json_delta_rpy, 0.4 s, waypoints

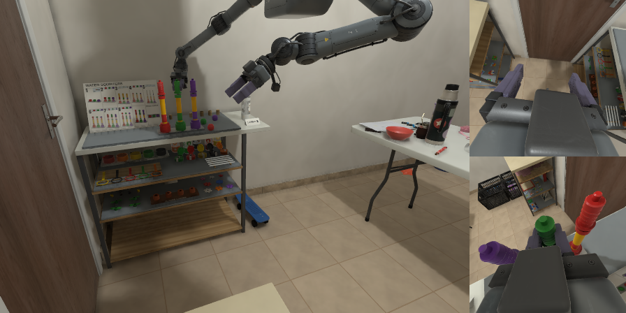R 494 -364 1087, 23 87 -44, 97 -26 1, 29. L 357 321 1162, 78 0 -62, 0 -100 0, 94. Base. Camera 587 1146 1326, -25 -88 -41, -96 27 0

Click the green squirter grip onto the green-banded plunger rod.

{"right": {"position": {"x": 0.4, "y": -0.1, "z": -1.8}, "rotation": {"roll": -0.4, "pitch": 0.5, "yaw": -0.1}, "grip": 0.50}, "left": {"position": {"x": 0.0, "y": -0.1, "z": -0.1}}, "base": {"forward": 0.1, "left": 0.0, "turn_left": 0.0}}
